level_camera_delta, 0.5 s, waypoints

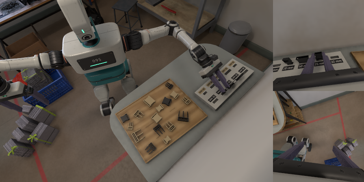R -589 602 289, 0 100 0, -97 0 -23, 128. L 431 765 423, 56 50 -66, -77 1 -64, 32. Base. Camera 833, -9 87 49, 99 11 0

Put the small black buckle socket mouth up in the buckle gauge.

L500511500501500500468 B500500500
